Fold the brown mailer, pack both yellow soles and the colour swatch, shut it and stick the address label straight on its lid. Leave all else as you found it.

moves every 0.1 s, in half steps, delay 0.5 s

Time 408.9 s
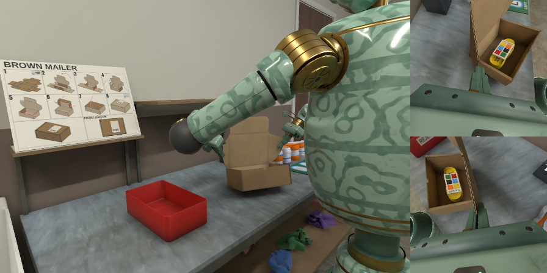C510 R587565532432573503497494600002e686529488 L518566497540574554575507435000e485527394

R471504478499574504500 L535500503504424497500
R475504479501564506500 L531502504506434499500
R480506483505552507500 L525504503508448501500
R487510481512536513500 L520510495515466506500
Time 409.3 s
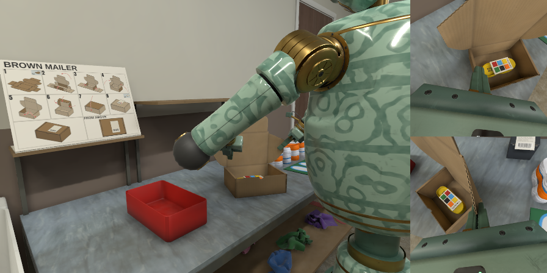C510 R584565523443572540555497584002e682541480 L526567494506572569599503488000e495540393

R497518480522516517500e517510476 L514516486526482513500e511512474
R505524479531504520500e551502487 L512522480534494516500
R511530478537500519500e557500486 L509530479539500519500
R510534481539498519500e549500485 L508532481541504521500
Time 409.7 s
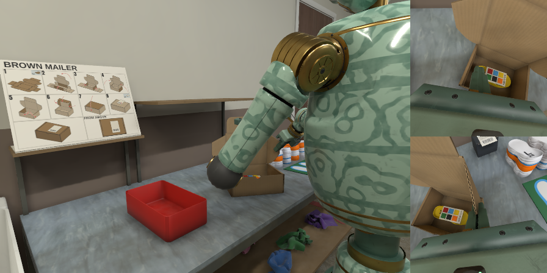C510 R579565518471569566591498542002e661553468 L534567495469569565590499544000e518553400

R510534483539494517500e539498487 L506530483539506521500
R508538485534492512500e527500488 L504528485533506520500
R508548483529492506500e517502490 L503524490526506517500
R505550479516494500500 L499516494518506512500
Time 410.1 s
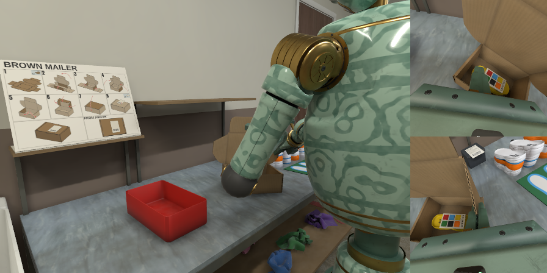C510 R580570514468548582594503535002e669555463 L536572492457549576586498551000e517555393

hold
hold
hold
R506534487489498493500 L498502500
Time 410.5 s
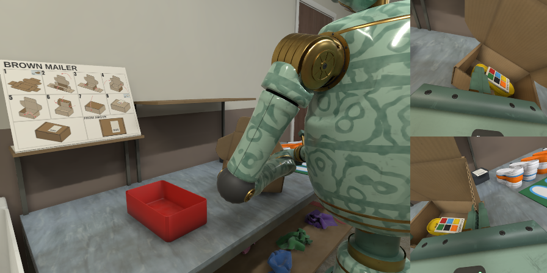C510 R581571513462517591592504538003e674555462 L538577489455521587589498546000e515555387

R502530488487498492500 L496490497494502499500
R499524490485498490500 L493476493490506499510
R491512493482498486500 L485462492488510498508
R486500498480498483500 L477454493483518494508
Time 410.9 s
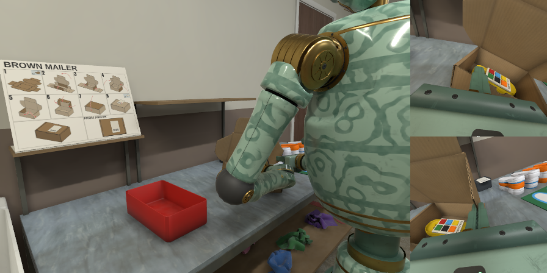C510 R581573513461512591592503539002e674555462 L537578488456517588589498545000e515555387

R482488502480498483500 L463454495479536493500
R483480506482498486500 L451458498474554489510e363378484
R487480506489500493500 L443466499472566490500e363344484
R491482507496500497500 L441472498471570492500
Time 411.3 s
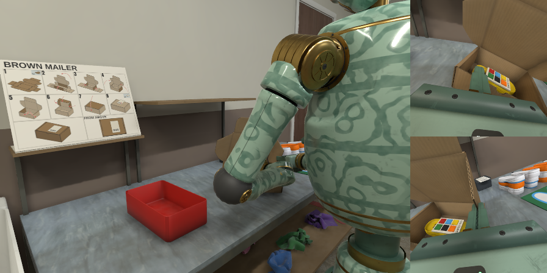C510 R580572513461517590592500540002e674555462 L536574487460522589591500541008e510553385

R495488505 L447474499475562495506
L458478504486544498500e461402507
R500498500 L471484508492530501500e478432515
L477490507492524503500e484434528
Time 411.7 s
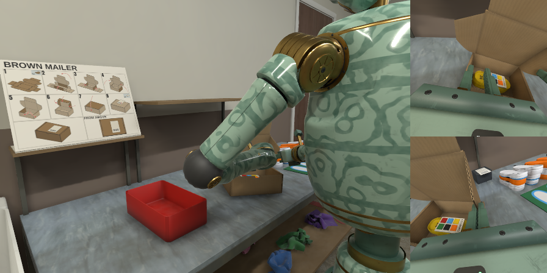C510 R577569513463533587591495541002e670555464 L527566486495541591600498506024e485530381

L481492507492524503500e486418544
L483494510495524505505
L476492517497522508500
L470492520498522514500
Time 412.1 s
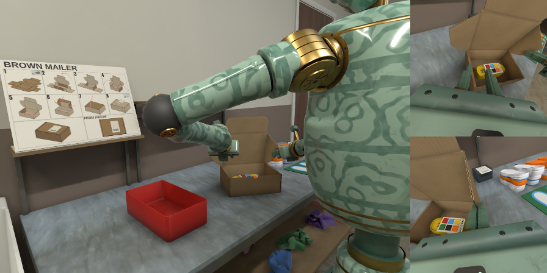C510 R576568514463534586591494541002e669554465 L518562486527552581596495471030e474507382

L468492518496524517500e524416573
Re501496504 L470494520496526519504e523446555
Re503502504 L469496526499530522500e521470550
L468498532501530524500e517490540
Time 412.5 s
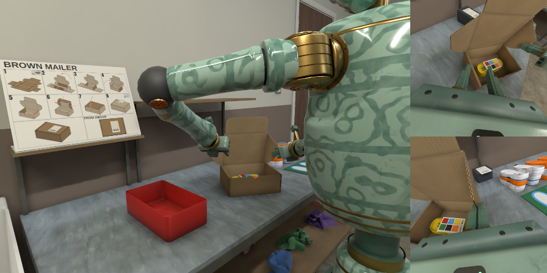C510 R576568514463534586591494541002e669555465 L514561489539556573589496455035e472488394

L476494529505524520500
L486498518504514514500
L495498507
hold
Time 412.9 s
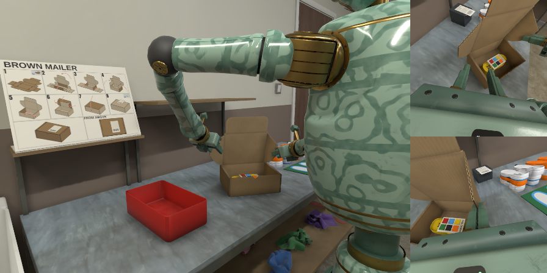C510 R576568514463534587591495541002e669554465 L508559493543561566581506441039e477475407

hold
hold
hold
L501512522513516506503e499540508
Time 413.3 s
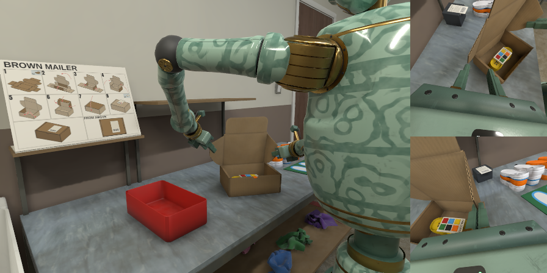C510 R576568514463534586591494541002e669555465 L504558499545565561570517430039e479474411

L500526542522530511500e503576520
L504536548515530510500e514576532
L516534542505522507494e524558543
L525530537501514504500e528540541
L526528529500506502481
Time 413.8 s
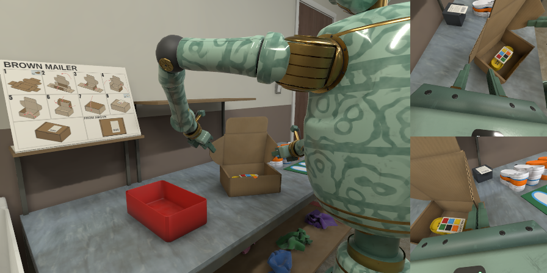C510 R576568514463534586591495541002e669555465 L504559501547564561566521428039e479477412

L514518516500502502500
L505504505500500502478
L502498500500498500500
L500500498502496500500
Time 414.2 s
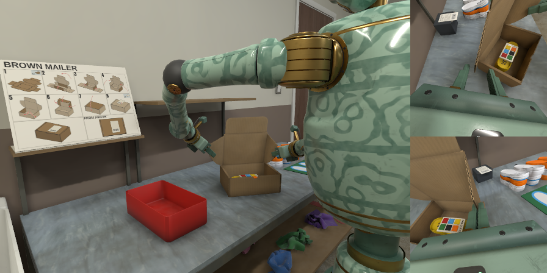C510 R576568514463534586591494541002e669554465 L506566510554563556551529419036e483490420

L500502498504494501500
L500502498504496501500
hold
hold
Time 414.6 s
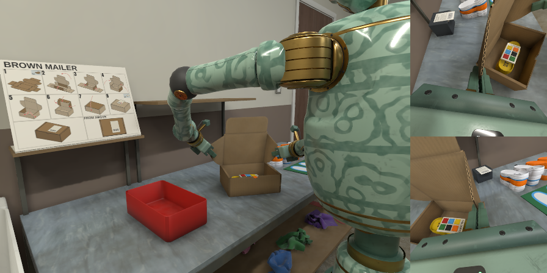C510 R576568514463532587591494541002e669554465 L508568512554563555551527419003e485492423

R500500502492500499500 L503504496500490500500
R501500504488500498500 L507506491496478499500
R501498504486498498500 L512508486493466495500
R501498506483498496500 L518508482493456493500
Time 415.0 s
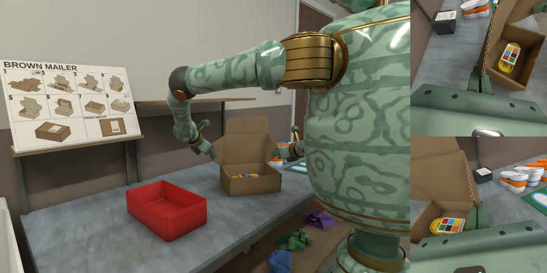C510 R576568514463532587591494541002e669554465 L508569512554563557554526420002e485492422

R501496506483498496500 L527508474493444491500
R501496506486498498500 L534504465493434491500
R499496504488496500500 L543504458493424491500
R498496500490496499500 L549504457495420491500
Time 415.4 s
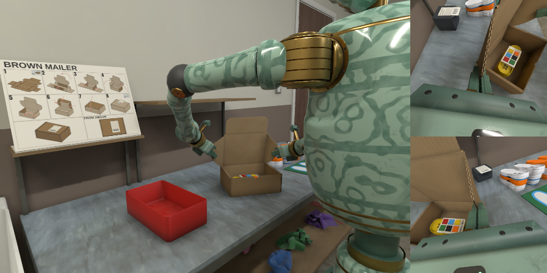C510 R576568515463537585591495542002e669554466 L510570510547563561567520428002e483490420

R498496498492498499500 L551504459497420490500e513564508
R498496498492500501500 L554504465497422492500e534564540
R498498498494502501500 L551506473499430494500e548564554
R496498497496502503500 L546506480499438494500e555566553
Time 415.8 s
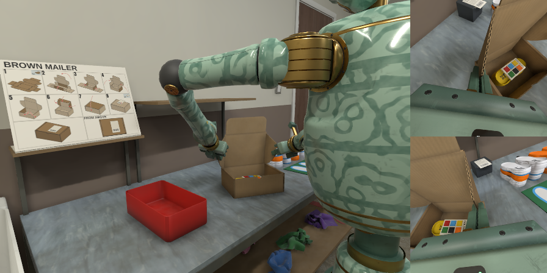C510 R576567516463546581590498543002e668554467 L517570502513565575597508476002e479491412

R495500495 L535508487501452496500e550556544
R497502492501502504500 L525510493504466499500e542546531
R498508488507502507500 L517514492510482503500e530540514
R500512486513502510500 L513518490517492508500e523538503
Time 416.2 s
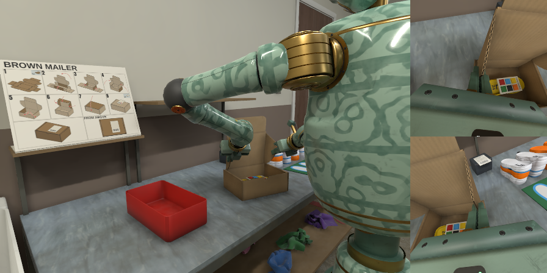C510 R576567516465548580591499541002e667554466 L526570496478565572596502527002e484505418

R504518483522500513500 L511524489522498513500
R506522483526496513500e526498495 L508528487526502515500
R506524485526494513500 L508528487524504515500
R506522487524494511500 L507526489522504515500
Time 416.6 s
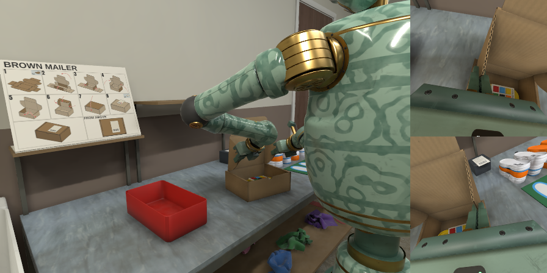C510 R576568515465542584593501538002e666555464 L531571494458560568585498553002e493515424

R504518487517494508500 L505522491516504512500e516538482
R501514490513494504500 L503518494511504509500e510530483
R499508492506496501500 L501514496e507516491
hold
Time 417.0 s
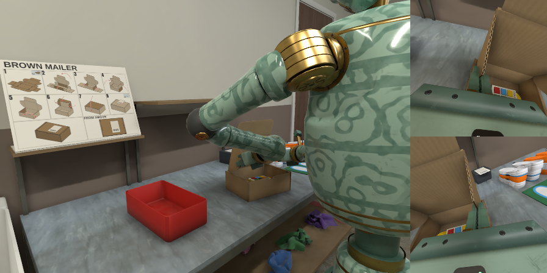C510 R577572513462523589592503539002e671555462 L533574492454542578585497552002e497523422

hold
hold
R495500495500498502512 L502508498498500502500
R495500495500500502500 L502508498500500502500e505514491
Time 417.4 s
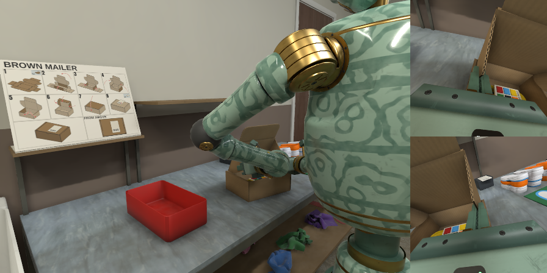C510 R578575511460511591591502540002e672556461 L533577490453530583587497550002e499529419

R496498497494500499500 L502506498503500504500e506518487
R496498501485502496500 L501506496504500503500e506518487
R499498504481500494500 L501504496506500503500
R498498502483500492500 L502504498506500503500
R500498500487498494500 L504502497506502503500
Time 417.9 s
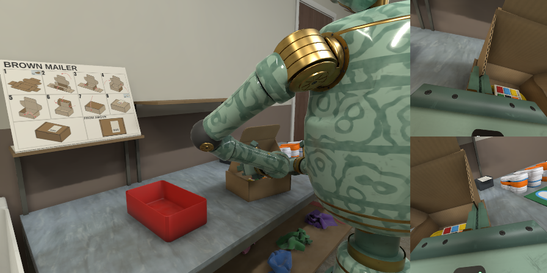C510 R578575511460510591592503540014e671556460 L533577490453529583587498550002e499531418

R502500498491496495486 L502502498507502505500
R504502499500496498500 L502504498504502503500
R502504500504496499500 L502504498504502503500e505510491
R501506496508496501500 L504506497507502505500e506516487
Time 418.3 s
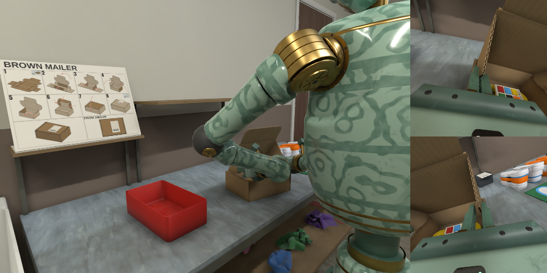C510 R577575511461521590592504539014e671556460 L533578490452525584587498550002e500533416

R501508494510496503500 L504506497507502505500
R499508496508496501500 L504504497507502505500
R499504496506498501500 L504504499
L504502499502502502500
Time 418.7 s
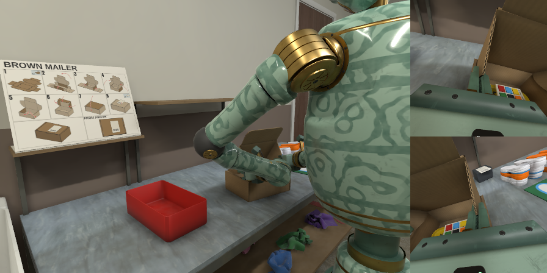C510 R578575512460525588591504541002e673555461 L533579489452520585587498549002e501535415

R497500496504498499500
hold
hold
R498500498 L504500499500502500518
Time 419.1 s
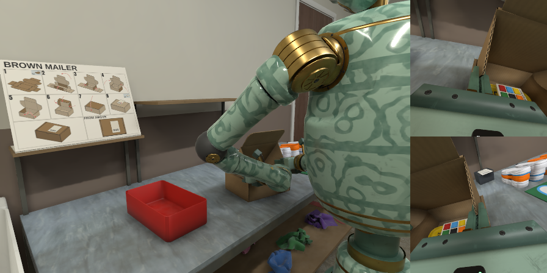C510 R578577511458520588590503543002e674555461 L533580489452515586587498549002e503537414

hold
hold
hold
L503496494500500500504
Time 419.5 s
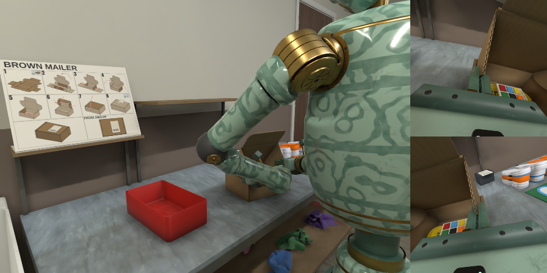C510 R579577511458519589590503543002e674555461 L533580489452514587587498549002e503537414

L520488465498498500500
L532482435498498498503
L521478433494502497500
L493478448487510496503
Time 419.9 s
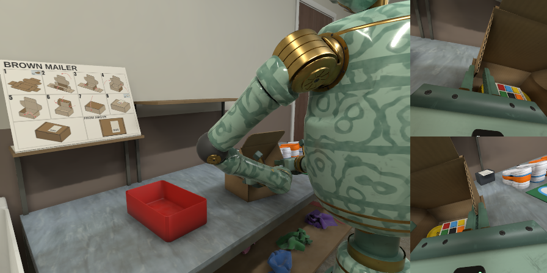C510 R578577511457519588590502544002e674555461 L534580489452514587588498548020e503537414

L451482464475528493500e405406480
L422484476460544489506e372338481
L430482493450552490500e388312481
L457480510449556493500e427320485
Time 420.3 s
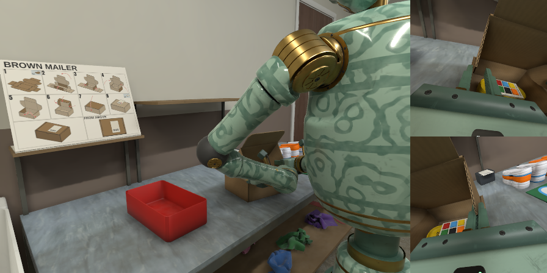C510 R578577511457519588590502544002e674555461 L538577478453517587588499548027e502540407

L472476520447560497509e455336484
L475470524448564503500e481352492
L477462527450568505514e507352523
Re500500500 L483452524463556507500e523372535
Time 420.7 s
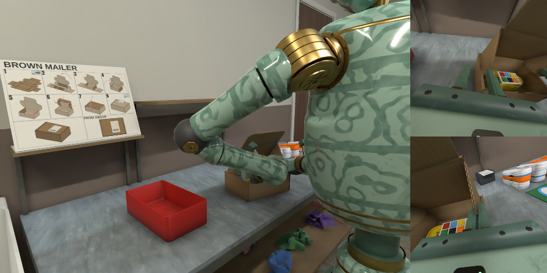C510 R578577511457519588590502544002e674555461 L526573473480542588598502522036e480512403

L493446523479540509500e522414525
L498452516489530511500e518442516
L498456512492528513500e515452510
L498458512492528513500e515462510
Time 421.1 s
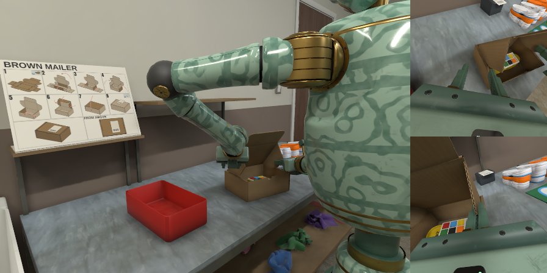C510 R578577511457518588590502543002e674555461 L521569477512570571598503481058e475480402

L500456514491528511500e511470505
L502458512491528511507e502490498
L517452520485540510500e497520508
L537438535479556507500e505538536
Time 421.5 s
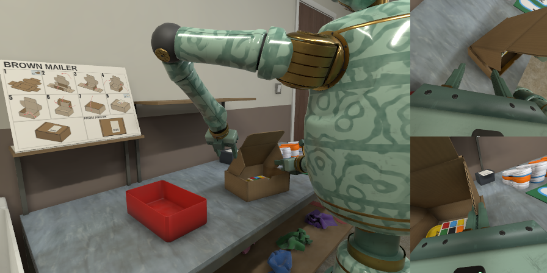C510 R578577511457518588590501543002e674555461 L520560481525581553588504452059e479465406

L571442549478554499500e530526575
L600462557479538495500
L614488551487520496500
L614510535496506497503
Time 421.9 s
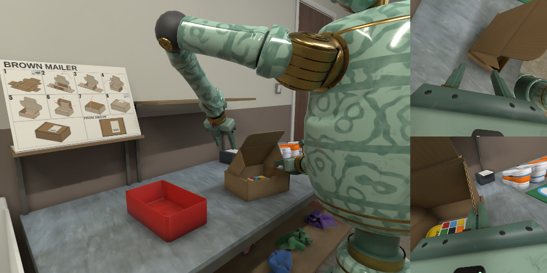C510 R578577511457518588590501543002e674555461 L520550484528587541575507434066e480464407

L584524509e541502547
L544530484e514494512
L518530471e498500498
L510530472502500502500
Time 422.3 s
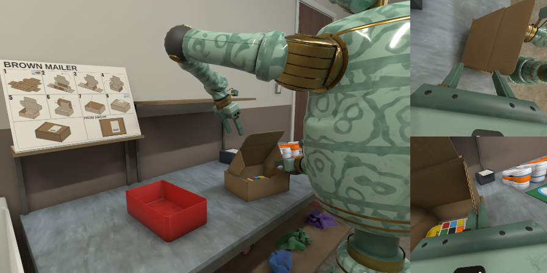C510 R578577511457519588590501543002e674555461 L540540496539591514547494412066e489467426

L510538472504500503500
L512546470504500503500
L509548477504500503500
L503546490504502503500
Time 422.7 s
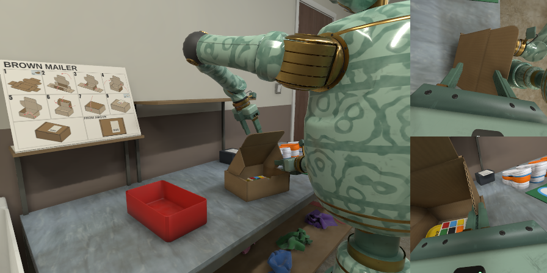C510 R578577511457518588590502544002e674555461 L552546495540590514547493412069e494467431

L496544503504502503500
L491540511506500503500
L488532516509500505500
L486526516511500507495
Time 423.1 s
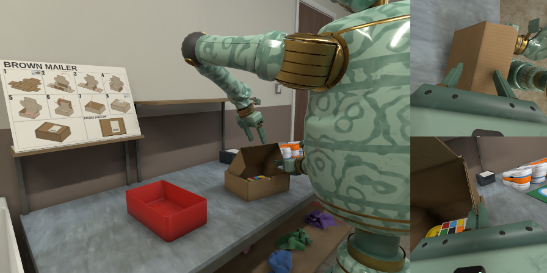C510 R578577511456516588590502544002e674555461 L554554491538591518547497412069e494469431

L488520514515500510500e505502505
L493512509522500511485e500500500
L496508503522500511500e496504497
L500506500517500510493e496504497
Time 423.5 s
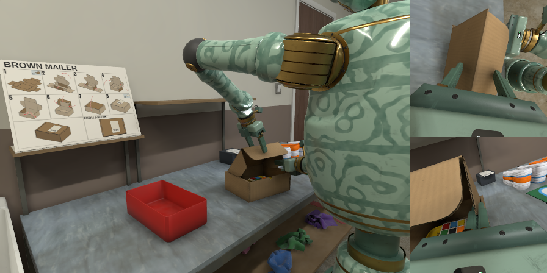C510 R578577511456518588590502544002e674555461 L553561492537591521547502412069e495473433

L500504500511500507500
hold
hold
R500498498500500500512 L499504496500500500500e493510495
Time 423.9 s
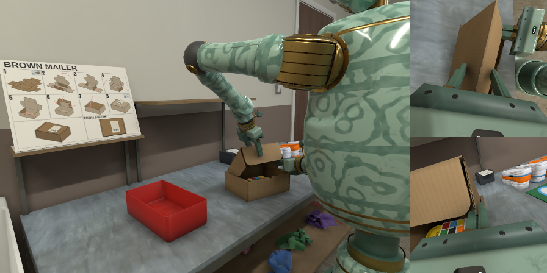C510 R578577511457518588590502543002e674555461 L552564495531590532546515413053e494474433

R501498496 L497506496502500502500e489516491
R510500481
R518502465 L497504496502500502500
R525498458e524506483 L499508494504500501500
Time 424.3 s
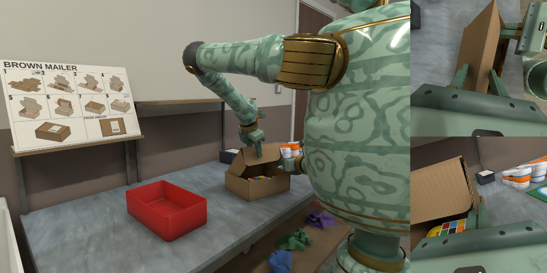C510 R578577511457518588590502543002e674555461 L551564495527588538546523414047e494474433

R530496456e530502484 L501512492509500505500e489526491
R542492470 L502518488513500508500e487538490
R555488491500500500504 L504522485518500512500
R561478506505500493500 L506530481522500513500
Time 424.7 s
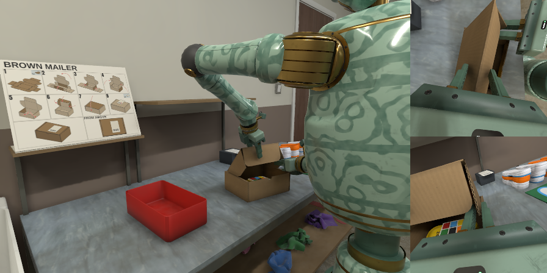C510 R580577508457518588590502544014e676555459 L551564495526588539545525414047e493476432

R558470514510498487503 L508534483526500515500
R548462528516496482500 L506534485528500514500
R536458540519494477500 L506530487526500513500
R519458554521494473500e518462548 L505528489524500511500
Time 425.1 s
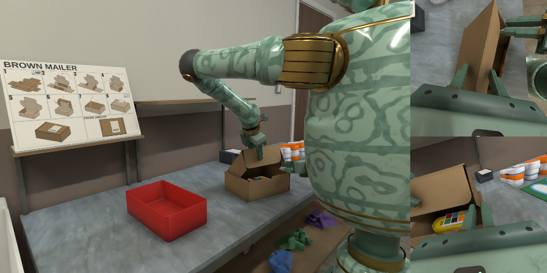C510 R589575501457519588590502544018e685554457 L552567493522585548543536417047e490483430

R502460564524494469504e503466556 L503526490521500509500
R488460574528492464500 L501522492517500508500
R478460580529490462500 L501516494509500505500
R470460581529490460500 L503510492494500497500
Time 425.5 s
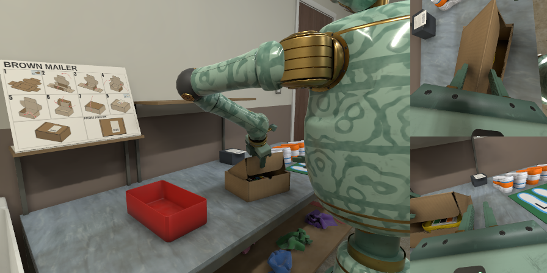C510 R599569505456516589588488545021e695546461 L554573490514577563539554425047e489499426

R468464581527492460503e473466556 L505506489479500491505e500468512
R466464579527492462500e471464554 L505502489468500484500e499450520
R466464575526490466500e472464550 L507500489465500482509e501446520
R463464573524490467500e470466546 L506500487470498484500
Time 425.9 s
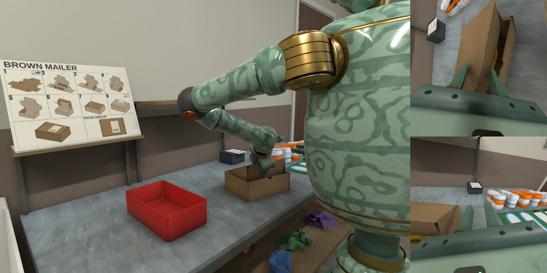C510 R599560520455510589579459545025e694539473 L554578489509568573534567434048e490508424

R461462574524492467500e466464545 L506502487476498487510
R456462576524492467500e457462544 L508508485483500490500
R450460579524492467500e449460543 L508514485489502493511
R444460582524492467500e443458542 L506524485
